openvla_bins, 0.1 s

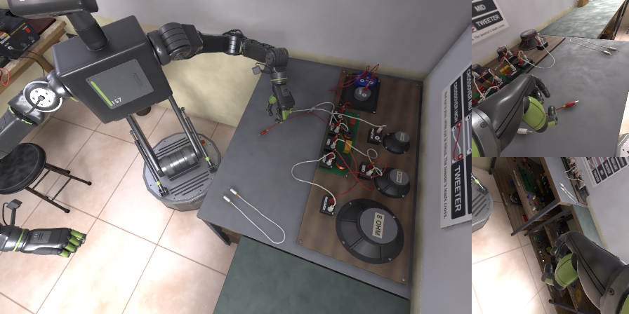R -517 286 752, 14 64 76, 97 -24 3, 11, tips 18 28 107, 18 65 107, 7 44 74, -10 40 66, -22 39 59. L 146 -147 915, -23 66 72, -54 -70 47, 10, tips 17 -29 106, 17 -65 108, 7 -43 74, -10 -40 66, -21 -40 59. Base. Camera 807, -9 -46 -88

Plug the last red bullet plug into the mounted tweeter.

128 128 128 128 128 128 30 128 128 128 128 128 128 128 128 128 128 128 128 128 128 128 128 128 128 128 128 128 26 128 128 128 128 128 128 128 128 128 128 128 128 128 128 128 128 128 128
